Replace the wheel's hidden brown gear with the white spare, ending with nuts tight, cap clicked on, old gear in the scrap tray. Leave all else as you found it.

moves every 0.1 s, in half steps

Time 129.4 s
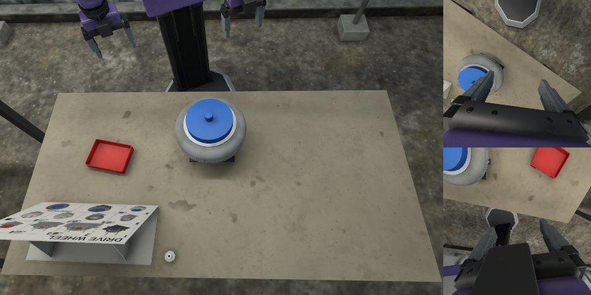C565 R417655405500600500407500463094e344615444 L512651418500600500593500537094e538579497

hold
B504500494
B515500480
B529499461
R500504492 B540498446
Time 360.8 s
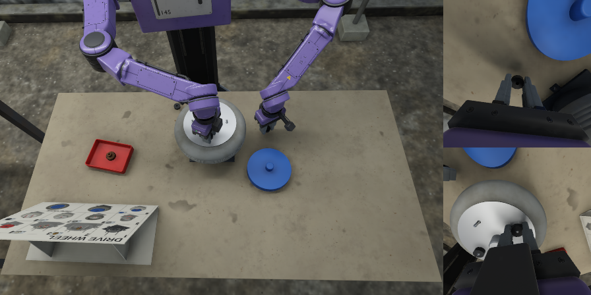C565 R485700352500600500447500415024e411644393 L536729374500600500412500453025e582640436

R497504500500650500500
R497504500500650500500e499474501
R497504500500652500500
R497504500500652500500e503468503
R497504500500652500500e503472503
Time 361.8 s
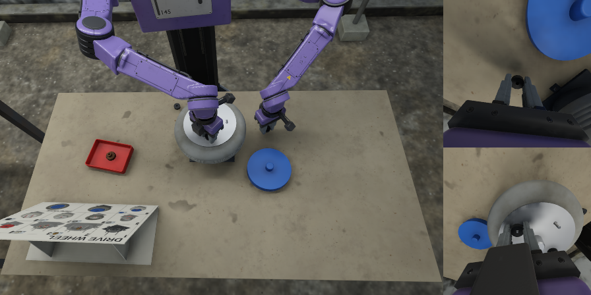C565 R484700352500600500422500563040e413634394 L536729374500600500412500453025e582640435

R500500500500364500500e493534496
R500498500500354500500 L499500501
R500500500500352500500e494536497
R500500500500350500500
R500500500500350500500e497534497
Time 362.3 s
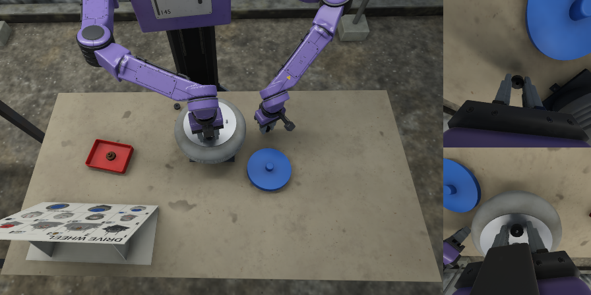C565 R484701352500600500405500470040e411640393 L536729374500600500412500453025e582640435

R500500500500350500500
R500502500500352500500e499534501
R500500500500352500500
R500500500500350500500e500534503
R500500500499350501500 L500500500
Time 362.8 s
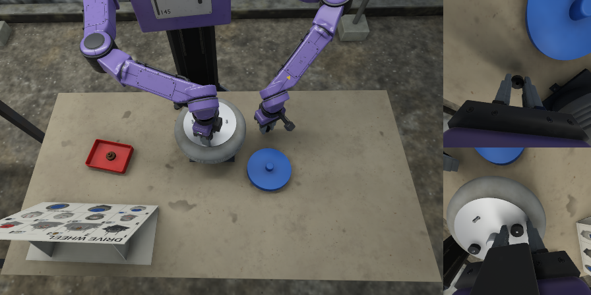C565 R484701352500600500478500402040e411646393 L536729374500600500412500453025e582640435

R500500500500350500500e502534504
R500500500499350499500
R499500501500350500500e502532504
R499500501500352500500
R499500501500352500500e507528504
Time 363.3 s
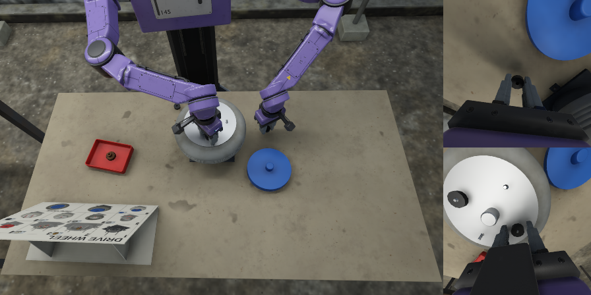C565 R484701352500600500573500432040e412652394 L536729374500600500412500453025e582640436

R500500500500352500500
R500500500499350499500e507528504
R500500500499350499500
R500500500500350500500e507524507
R500500500500350500500
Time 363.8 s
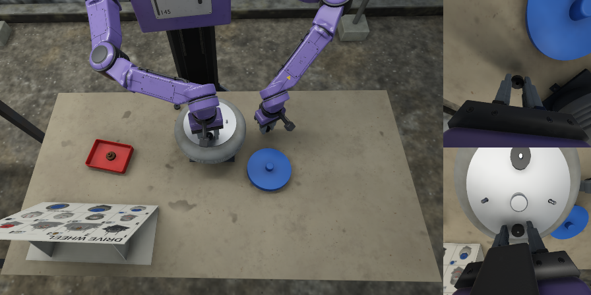C565 R484700352500600500596500529040e413657395 L536729374500600500412500453025e582640435

R500500500500350500500e509526508
R500500500500350500500
R500502500500366500460e509524508
R500500500500444500500
R499502499499534501500e499500501
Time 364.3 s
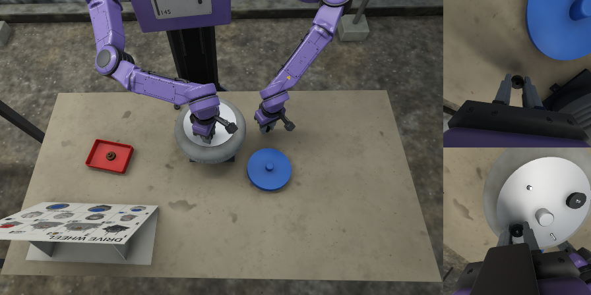C565 R484700352500600500536500593026e415661396 L536729374500600500412500453025e582640436

R499502499500606500500
R499502499500638500500e491484495
R499500499500648500500
R499500499500648500500e493480493
R499500499500650500500
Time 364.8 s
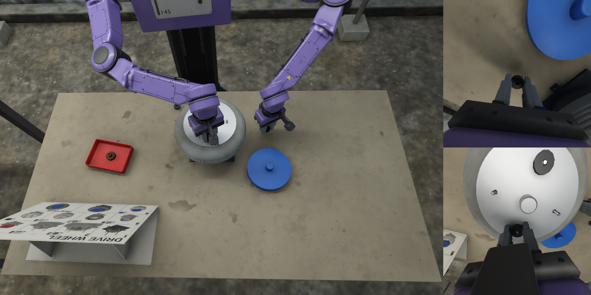C565 R484700352500600500593500537025e413657395 L536729374500600500412500453025e582640435

R499500499500650500500e494480495
R499500499500650500500
R499500499500650500500e493478496
R499500499500650500500
R497500500500650500500e497476494
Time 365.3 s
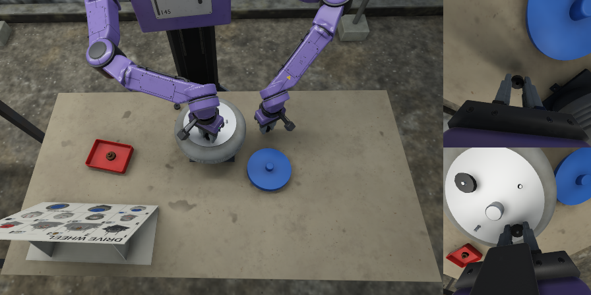C565 R485701352500600500578500438025e412652394 L536729374500600500412500453025e582640435

R497500500500650500500
R497500500500650500500e498478496
R497500500500650500500
R497500500500650500500e500476497
R497500500500648500500
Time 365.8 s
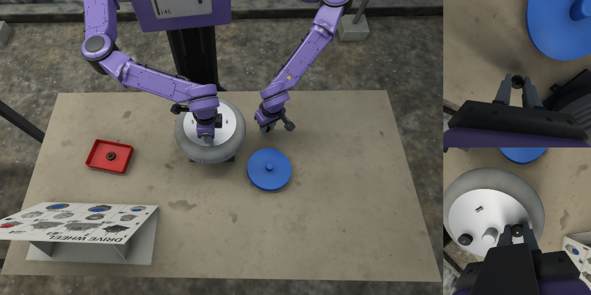C565 R485701352500600500496500400025e411647393 L536729374500600500412500453025e582640435

R497500500500648500500e500470497
R497500500500650500500
R497500500500650500500e500472500
R497500500500650500500 Le500502500
R497500500500650500500
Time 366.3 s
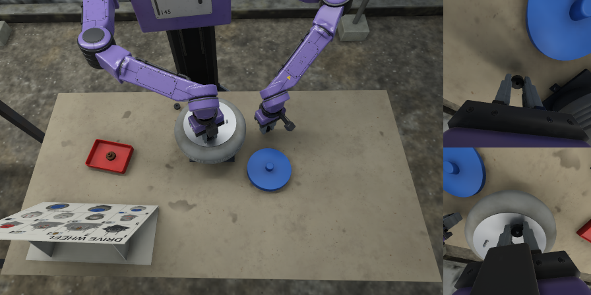C565 R485701352500600500407500462025e411641393 L536729374500600500412500453025e582640435

R497500500500650500500
R499500501500650500500e504466504
R499500501500650500500
R499500501500642500500e503472506
R499500501500602500500
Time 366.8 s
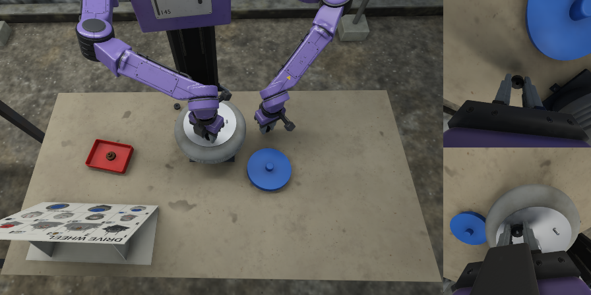C565 R484701352500600500421500561025e413634394 L536729374500600500412500453025e582640436

R499500501500558500500
hold
hold
hold
hold
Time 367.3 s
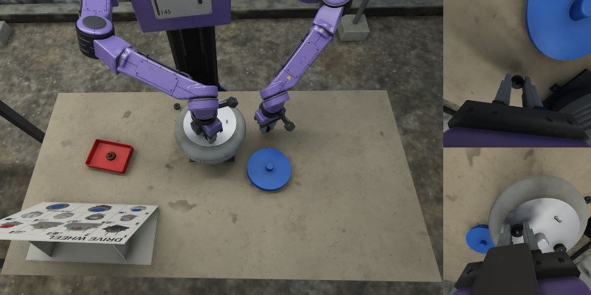C565 R484701352500600500439500579025e413633394 L536729374500600500412500453025e582640436

R499500501500454500515 L506484500500496500500
R499500501500406500500e493522496 L516464501500492500500
R500500500500368500500 L530432500500484500500
R500500500500354500500e490536496 L541408499500478500500
R500498500500352500500 L550386499500474500500
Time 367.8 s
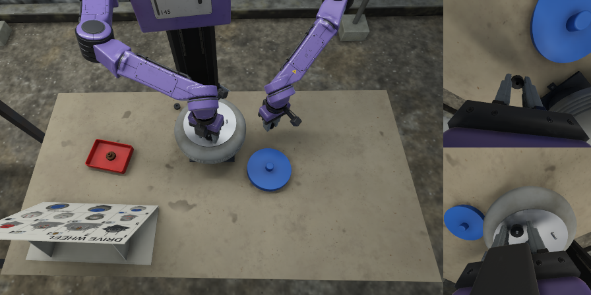C565 R484701352500600500405500531040e412636394 L540721374500600499415500447025e584637439

R500498500500352500500e496538496 L554376500501472501500
R500500500500352500500 L554376500503470500500e519470544
R499500499500350500500 L552384499503472500500
R499502499500350500500 L543408501501478499500
R499500499500350500500e500528500 L531432498501478499500
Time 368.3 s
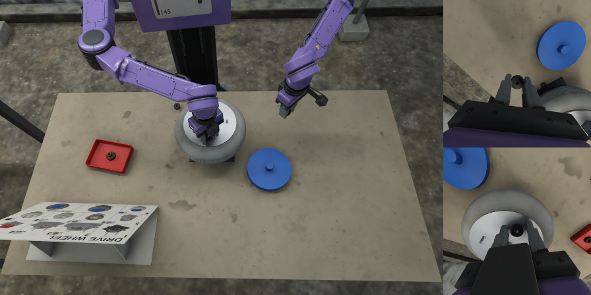C565 R484701352500600500419500442040e411643393 L550699374500600500426499433025e588631448

R499500501500350500500 L518460500501446499500
R499500501500350500500e501534501 L508480500500408500500
R500500500499350501500 L503492500500376500500
R501500501500352500500e506528503 L500498500500364500500
R500500500500352500500e506526503 L500500500501360501500
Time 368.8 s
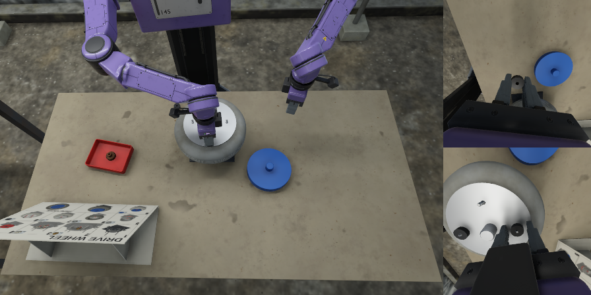C565 R484701352500600500510500400040e411649394 L553693374500600500469500405025e588627449

R500500500500352500500e504530504 L500500500501358501500
R499500499499350499500 L500500500501358501500
R500500500499350499500e504528504 L500500500501358499500e493480499
R500500500500350500500 L500500500501358499500
R499500501499350501500e509528505 L499498501501358499500
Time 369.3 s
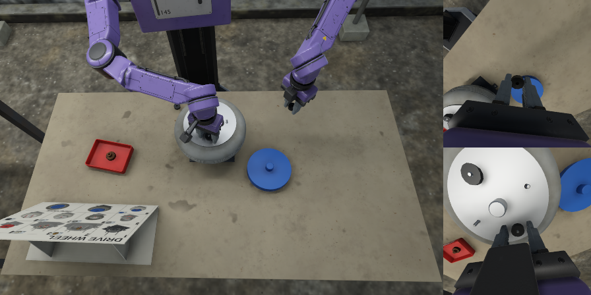C565 R484701352500600500591500458040e412654394 L553693374500600500563500422025e586623449

R500500500499350501500 L500498500500358500500
R501500501500350500500e507528507 L500498500500358500500e492472500
R500500500500352500500 L500500500500358500500
R499500501500352500500e507526507 L500500500500356500500e487472499
R499500499500352500500 L500500500500356500500
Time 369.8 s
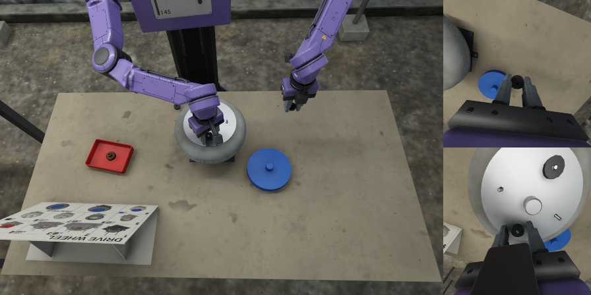C565 R484701352500600500576500565040e414659396 L553693374500600500598500520025e584617449

R500500500500366500460e507524507 L499500501500356500500e484464499
R500500500500442500500 L499498501500358500500
R500502503500532500500e499500499 L499498501500358500500e479462497
R499500499500606500500 L500498500500358500500
R499500499500638500500e491482495 L500500500500364500500e473462494
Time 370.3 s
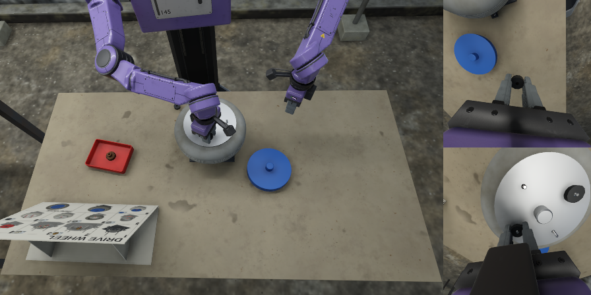C565 R484701352500600500554500584024e414660396 L552693374500600500536500593025e580609448

R499500499500648500500 L501500499500402500500
R499500499500650500500e490482496
R499500499500650500500 L501500499500480500500
R499500499500650500500e490480496
R499500499500650500500
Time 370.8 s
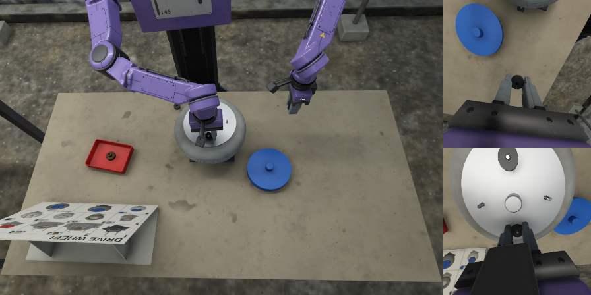C565 R485701352500600500600500496024e413655395 L553693374500600500494500600025e577605447

R499500499500650500500e493478496
R499500499500650500500
R497500500500650500500e497476494
R497500500500650500500
R497500500500650500500e496474496 L497498500500498500500
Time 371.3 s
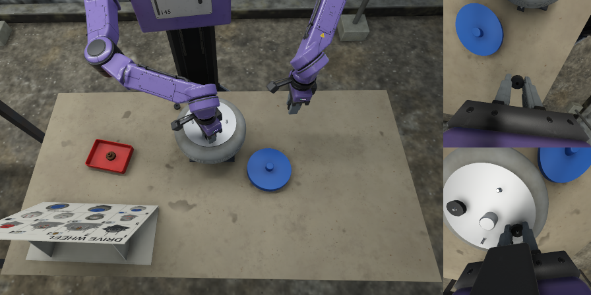C565 R485701352500600500547500411024e412650394 L553693374500600500494500600025e577605447

R497500500500650500500 L497498500
R497500500500650500500e500478497
R497500500500648500500
R497500500500648500500e499474499
R497500500500650500500
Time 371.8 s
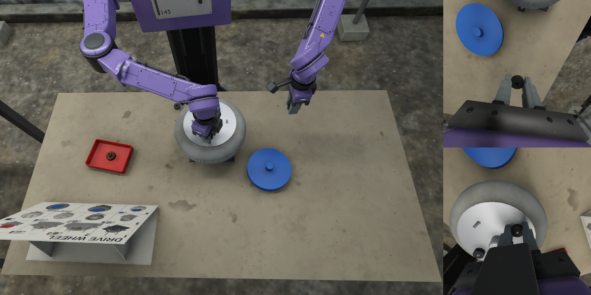C565 R485701352500600500447500415024e411645393 L553693374500600500493500600025e577605447

R497500500500650500500e500470500
R497500500500650500500
R497500500500650500500e501472501
R497500500500650500500
R497500500500650500500e506470503
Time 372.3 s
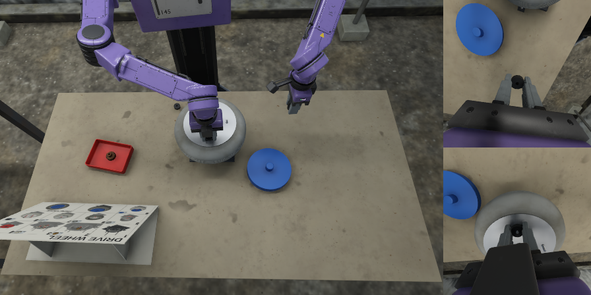C565 R485701352500600500400500503024e412638394 L553693374500600500493500600025e577605447

R499500501500650500500
R499500501500642500500e507472504
R499500501500602500500
R499500501500558500500 L500500500
hold
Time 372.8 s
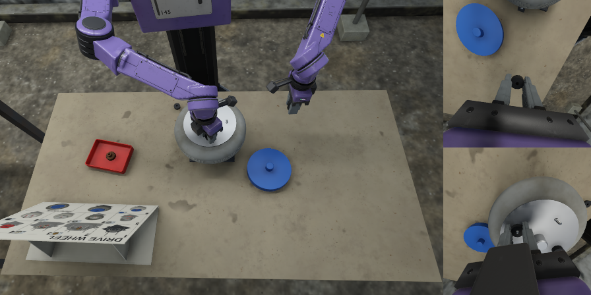C565 R484701352500600500434500575024e413633394 L553692374500600500493500600025e577605447

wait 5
L499498501
hold
hold
R499498501500454500516 L499500501
R499498501500406500500e493522496
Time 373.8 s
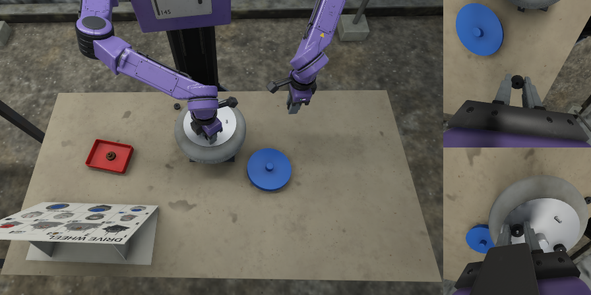C565 R484701352500600500438500579029e413633394 L553693374500600500493500600025e577605447

R500498500500368500500
R499500499500356500500e494536495
R499500499500352500500
R500500500500352500500e494536497
R500500500500350500500
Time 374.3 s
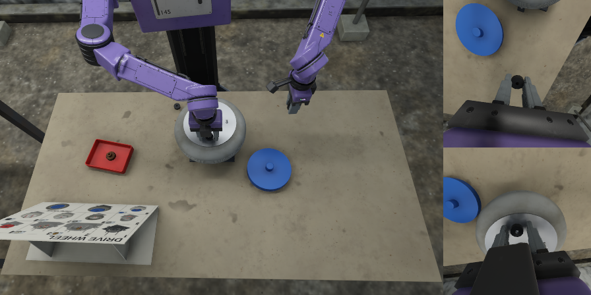C565 R484701352500600500400500490040e411639393 L553693374500600500493500600025e577605447

R500500500499350501500e499534499
R499500499499350501500
R500502500500350500500e499534501
R500500500500352500500
R500500500500352500500e500536503
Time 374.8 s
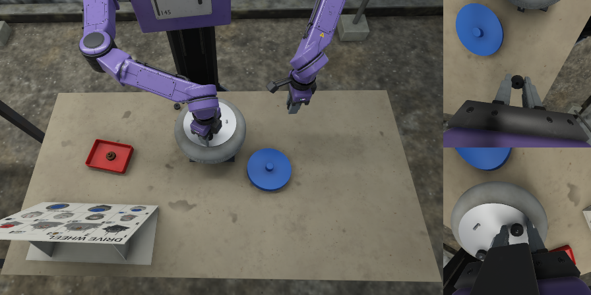C565 R484701352500600500458500409040e411645393 L553692374500600500493500600025e577605447

R500500500499352501500
R500500500500350500500e502532504
R500500500500350500500
R500500500500350500500e504530504
R500500500500350500500
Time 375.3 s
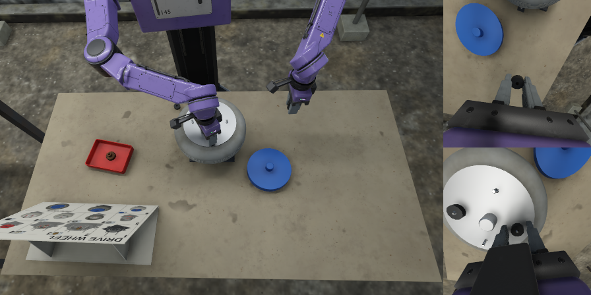C565 R484701352500600500558500418040e412651394 L553693374500600500493500600025e577605447

R499500501500350500500e506530505
R499500501500350500500
R500500500500352500500e507528507
R500500500499352499500
R500500500499352499500e506526505
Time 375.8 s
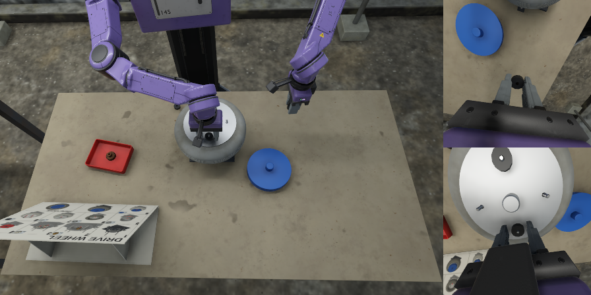C565 R484701352500600500600500509040e413656395 L553693374500600500493500600025e577605447

R500500500499350499500
R500500500500350500500e509524508
R500500500499350501500
R500500500500366500460e509522508
R500500500500444500500
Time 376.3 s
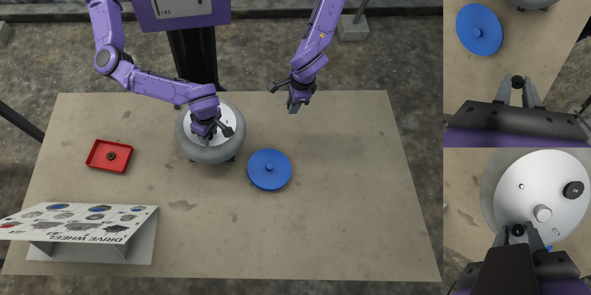C565 R484700352500600500544500590031e414660396 L553693374500600500493500600025e577605447

R499500501500532500500e500500500
R497500500500604500500
R499500499500636500500e491482495
R499500499500648500500
R499500499500652500500e491480495
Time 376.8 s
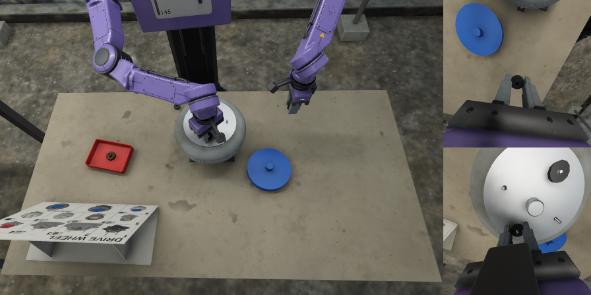C565 R484701352500600500583500556025e414658395 L553693374500600500493500600025e577605447

R499500499500652500500
R499500499500650500500e493482496
R497500500500650500500
R497500500500650500500e494478495
R497500500500650500500
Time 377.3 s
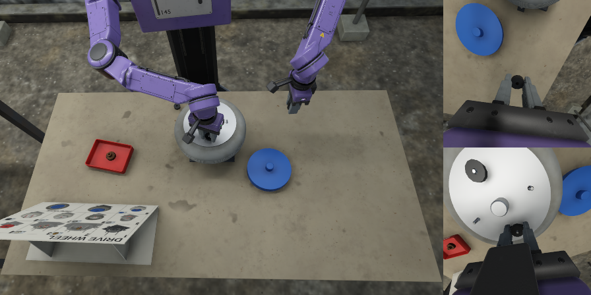C565 R485701352500600500590500456025e412654394 L553693374500600500493500600025e577605447

R497500500500650500500e496478496
R497500500500650500500
R497500500500650500500e494476497
R497500500500650500500
R497500500500650500500e497474497
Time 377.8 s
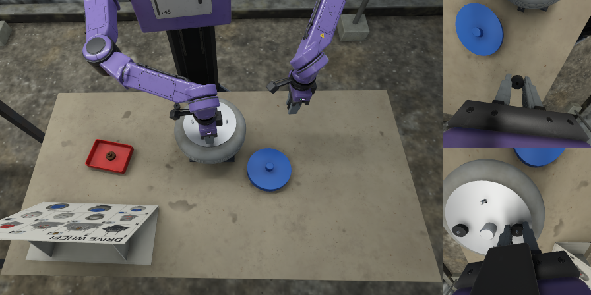C565 R485701352500600500507500400025e411648394 L553693374500600500493500600025e577605447

R497500500500650500500
R497500500500650500500e499474499
R497500500500650500500
R497500500500650500500e500474500
R497500500500650500500
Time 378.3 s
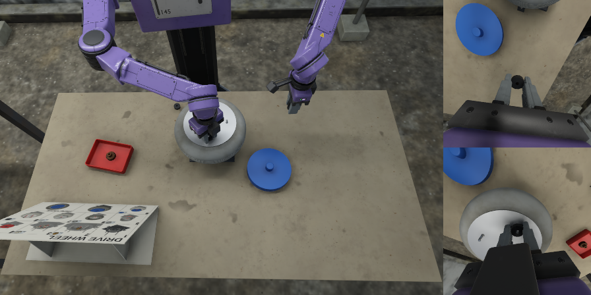C565 R485701352500600500424500435025e411642393 L553693374500600500493500600025e577605447

R497500500500652500500e501470501
R499500499500652500500
R499500499500652500500e506468503
R499500499500650500500
R497500500500644500500e504470504
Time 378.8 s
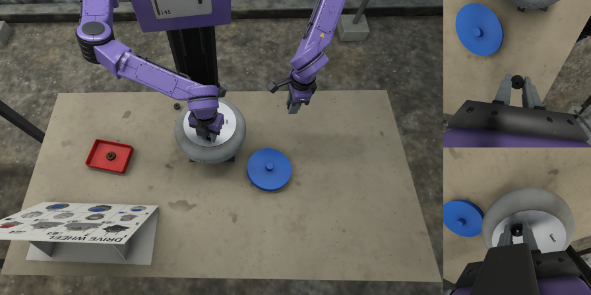C565 R485701352500600500409500542024e412636394 L553693374500600500493500600025e577605447

R497500500500606500500
R497500500500562500500
hold
R499498501500510500500
hold
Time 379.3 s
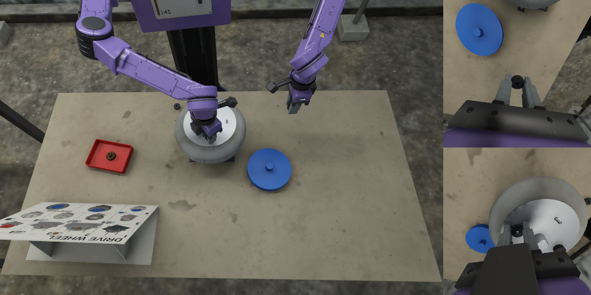C565 R484701352500600500437500578026e413633394 L553693374500600500493500600025e577605447

hold
hold
R499498501500502500514
hold
hold
hold
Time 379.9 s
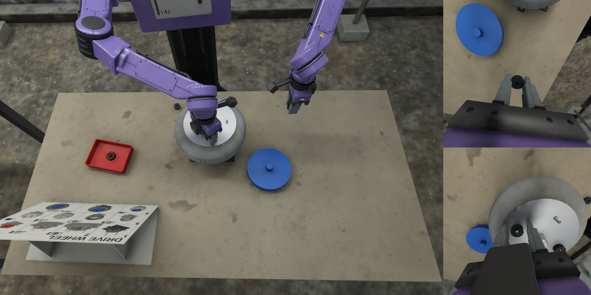C565 R484700352500600500438500579040e412633394 L552693374500600500493500600025e577605447

R501492501
R501476501
R496462507500496500500 L490498499
R488452519500490500500 L473498497
R475458537500482500506e455474500 L444498493e476488476
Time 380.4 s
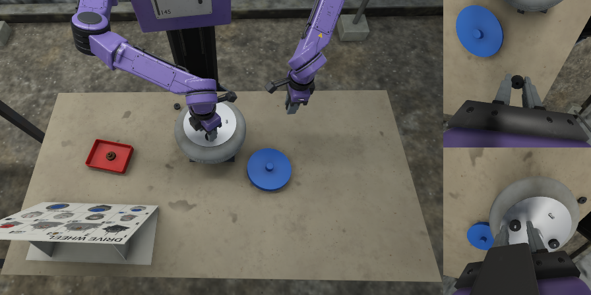C565 R484695354500600500436500577040e411630394 L551693374500600500493500600025e576604447

R460472556500472500500e432478498 L410500489e461484460
R447488574500462500500e418486499 L383500483e445480448
R441498587501456501500e409488502 L363500482e432478438
R437502594501452501500e410492505 L354498479e422480438
R437506597501450501500e414496509 L352498482e416482438
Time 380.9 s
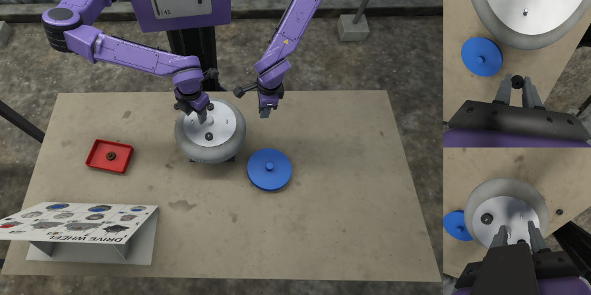C565 R473693369500600499418501557046e396626395 L526692370500600500493500600025e565600437

R437508597501450501500e417500511 L355500482e413488441
R437512597501450501500e420504514 L362500483e415492445
R434520597501450501500e424512515 L380500484e424498453
R434534597501452501500e427522515 L407498486e442500466
R437556594501452501500e433532515 L440498492
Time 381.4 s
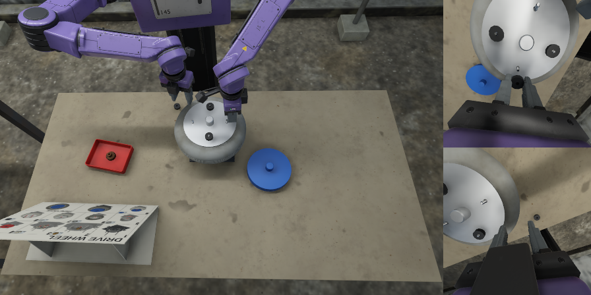C565 R460697388500600499403500526046e379627397 L502692367500600500493500600025e549599426

R444578589501456501500e444548511 L469500496
R452598578501460501500e455560508
R460614566501468501500e469568504
R465620554503474500500e478574504
R470618545503478500500e483572507 Le501500501
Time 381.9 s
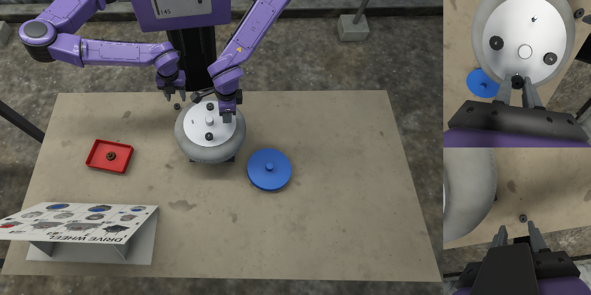C565 R451717402500600500400500501046e371639399 L499693366500600500493500600025e546599425

R475602537500482500500e489566506
R482578529500486500500
R488548519500490500500
R493524510
hold
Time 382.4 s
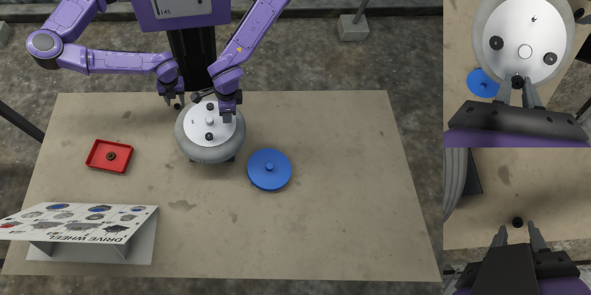C565 R448730407500600500400500493046e369648400 L499692366500600500493500600025e546599425

hold
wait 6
L501510501
L504522501
L504530501
L503530500
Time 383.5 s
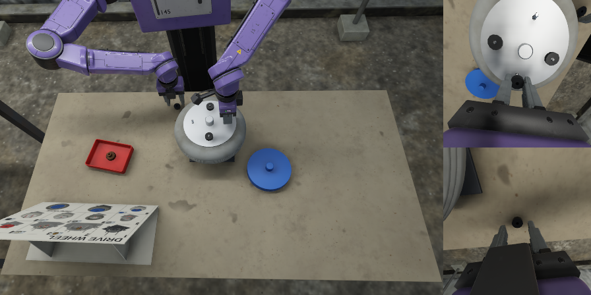C565 R448730407500600500400500493046e369649400 L500695367500600500493500600025e546600424

L501522499
hold
L500504500
hold
hold
R501518499 L500510500
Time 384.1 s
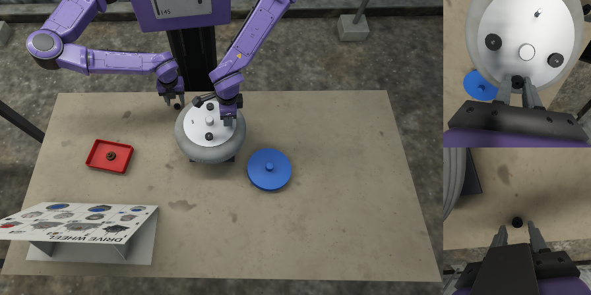C565 R448730407500600500400500493046e369649400 L500698366500600500493500600025e546601423

R501534499 L500520500500508500500
R501546499 L500520500500546500500e515526489
R500544497 L500514500500592500500e533538490
R500532500 L501506501500628500500e543546491
R500518500499500499460 L501504501500644500500
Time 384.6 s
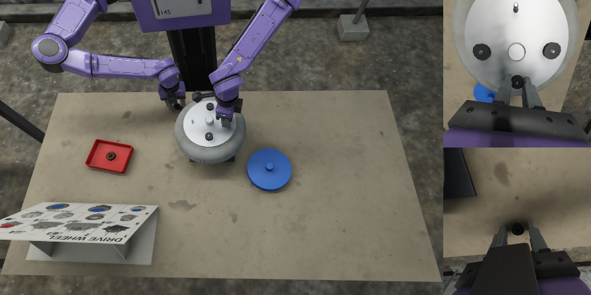C565 R448738407500600500400500493046e370653400 L500700366500600500531500595025e549605421

R500506500499500499460 L501504501500648500500e543550491
R500500500500500500472 L501504501500650500500
L501504501500650500500e539554492
L503504503500650500500
R501490501 L503504503500650500500e531552496
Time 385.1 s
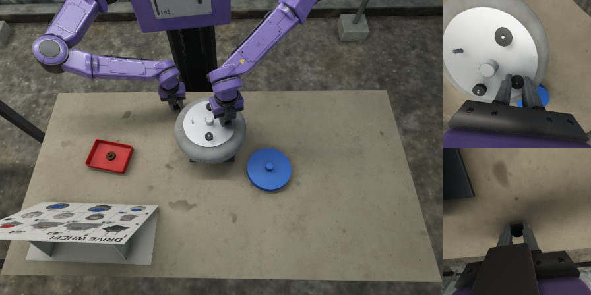C565 R448738407500600500400500493026e370653400 L499700366500600500598500522025e557615420

R501480501 L503504503500652500500
R501464501 L504504504500652500500e525550496
R500454500 L504504504500652500500
R500456500e492478500 L506504503500650500500e520548496
R501466501e490486502 L506504503500650500500
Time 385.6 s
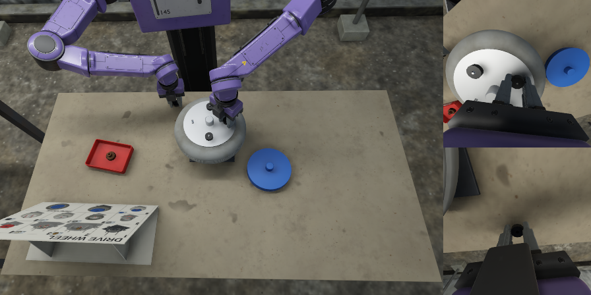C565 R448733407500600500400500493026e369649400 L499700366500600500575500434025e561624419

R501480501 L506504503500650500500
L507504501500650500500e514544499
R503496500 L507504501499650499500
L507504501499650499500e511546499
L506504500499652499500
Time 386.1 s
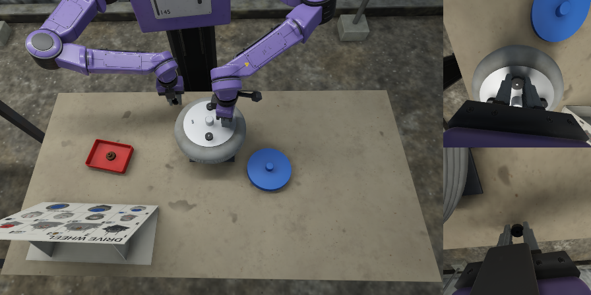C565 R448729407500600500400500493026e369648400 L499700366499600500471500404024e564632419

L504504501499652499500e508546500
L504504501499652499500
L504504501499650499500e507544501
L504504501499650499500
L504504501500650500500e503538500
